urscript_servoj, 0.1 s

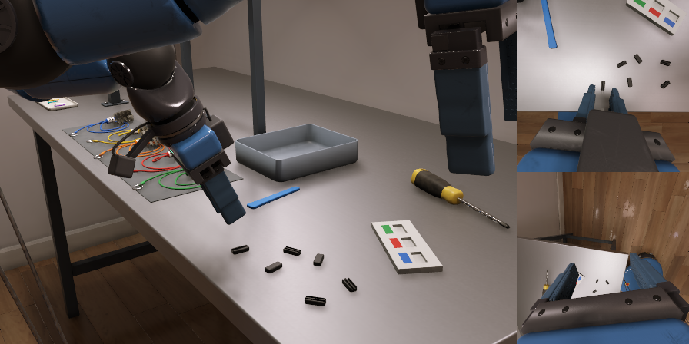R joints -6 33 86 0 -110 -138, 640 -153 249, 17 3 -98, -57 -81 -12, 94. L joints -32 -13 111 -22 -88 59, 392 118 70, 35 22 -91, 48 -88 -3, 28. Torso joints 781. Camera 510 -566 368, -10 93 -34, 99 10 -4
servoj([-0.1078, 0.5842, 1.5080, 0.0084, -1.9175, -2.4082]) # right
rq_move(0) # right
servoj([-0.5597, -0.2222, 1.9427, -0.3802, -1.5293, 1.0360]) # left
rq_move(178) # left
set_torso([0.781])

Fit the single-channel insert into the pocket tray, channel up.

servoj([-0.5543, -0.2179, 1.9082, -0.3845, -1.4969, 1.1001]) # left
